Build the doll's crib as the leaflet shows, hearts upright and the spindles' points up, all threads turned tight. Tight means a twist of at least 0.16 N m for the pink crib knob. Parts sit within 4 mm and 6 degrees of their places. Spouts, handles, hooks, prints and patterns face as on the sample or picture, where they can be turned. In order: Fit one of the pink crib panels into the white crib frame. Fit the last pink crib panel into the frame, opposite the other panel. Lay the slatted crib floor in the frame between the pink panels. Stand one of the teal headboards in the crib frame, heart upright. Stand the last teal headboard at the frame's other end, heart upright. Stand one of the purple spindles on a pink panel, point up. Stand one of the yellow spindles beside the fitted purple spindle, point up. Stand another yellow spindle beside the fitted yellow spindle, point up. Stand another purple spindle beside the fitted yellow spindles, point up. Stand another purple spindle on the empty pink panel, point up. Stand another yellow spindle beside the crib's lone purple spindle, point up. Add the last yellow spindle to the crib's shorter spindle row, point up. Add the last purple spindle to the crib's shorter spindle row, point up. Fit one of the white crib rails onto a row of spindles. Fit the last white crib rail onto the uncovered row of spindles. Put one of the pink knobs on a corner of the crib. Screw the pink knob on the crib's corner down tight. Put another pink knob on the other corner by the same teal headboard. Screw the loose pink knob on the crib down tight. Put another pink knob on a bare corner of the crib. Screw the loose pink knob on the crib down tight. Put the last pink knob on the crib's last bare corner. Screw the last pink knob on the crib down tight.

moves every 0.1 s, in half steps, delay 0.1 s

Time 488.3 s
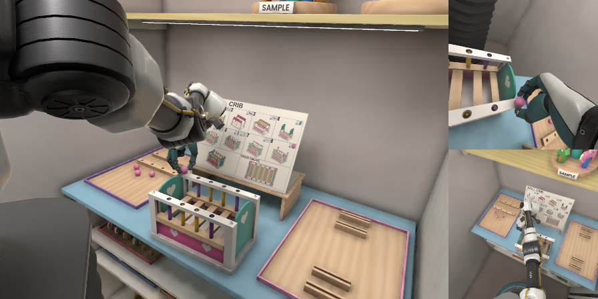C524 R470605454500600500406500467022t515526625i524563625m506562625r490540566l479539560e478548389

R502502498500554500500t501506499i500495499m500499499
R502502498500564500500t501510498i499492499m500497498r500500498l500500498
R499502496500580500500t501514497i499490498m499495497r500500497l501500497
R499500496500596500500t502513497m499494497
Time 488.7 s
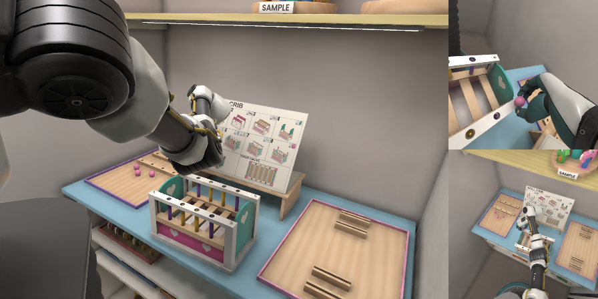C524 R470605454501600500400501507019t514528624i524562626m506561625r490540564l479539558e489559377

R499500496502606500500m499494498r500500497l501501497
R499502496502608500500t504513497i498491498r500500497
R497502496502606502500i498490497m500494498l500500498
R497502496500606502500r500500497l500500498
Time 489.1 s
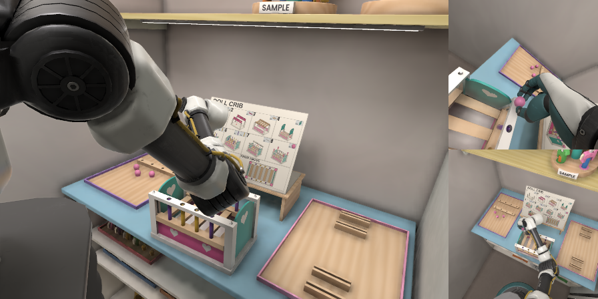C524 R471605454501600500429501570018t513528624i524562626m506561625r490540561l479540555e498569361

R497502496500606500500
R498502498500610500500r500501497l500501498
R495502497500612498500
R495502497500614498500l500501498
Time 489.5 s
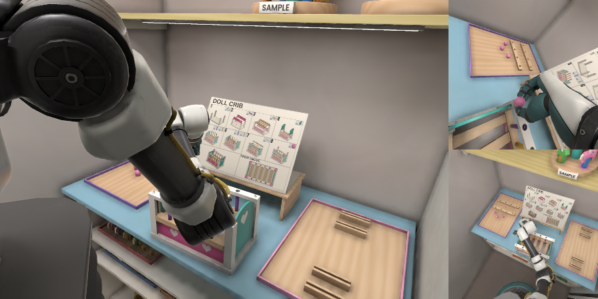C524 R471605454500600500493500600018t513528624i524562626m506561625r490541558l479541553e487578354

R496502499500612498500
R496502499500612498500t505513497m500495498r499501499l500501498
R496502499500612498500
R494502499500614498500
